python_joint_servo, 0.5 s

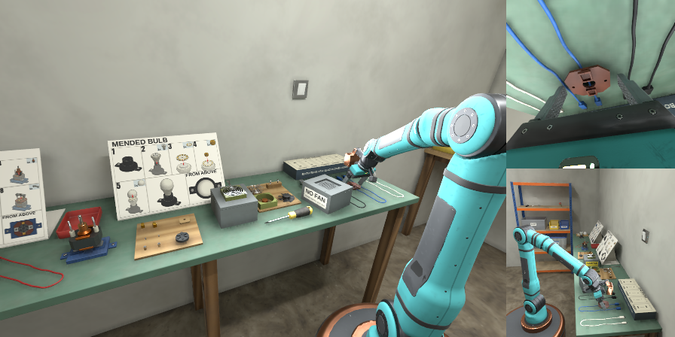R joints 52 -5 123 17 41 -36, 459 -433 21, 39 -18 -90, 43 90 0, 94. Camera 63 644 521, 66 -65 -39, -69 -72 2
arm.servo_j([0.899, -0.092, 2.140, 0.294, 0.711, -0.636])
arm.gripper.move(0.094)

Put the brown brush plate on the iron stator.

arm.servo_j([0.900, -0.091, 2.140, 0.298, 0.709, -0.641])
arm.gripper.move(0.063)
